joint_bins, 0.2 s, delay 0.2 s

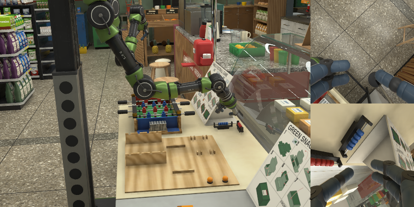R joints -1 21 75 10 -61 -118, 680 -89 906, 16 71 -69, -68 58 44, 28, tips 0 -23 145, 12 22 146, -12 22 147. L joints 65 27 121 2 -103 150, 266 706 1168, -22 26 -94, 76 65 0, 36, tips 0 27 129, 12 -26 130, -12 -26 131. Torso joints 688. Base. Camera 190 -1918 1559, 6 95 -31, 100 -8 -4

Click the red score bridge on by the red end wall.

118 133 121 103 144 95 57 128 128 128 128 128 128 128 128 128 128 128 128 128 128 128 72 128 128 128 128 128 128 128 128 128 128 128 128 128
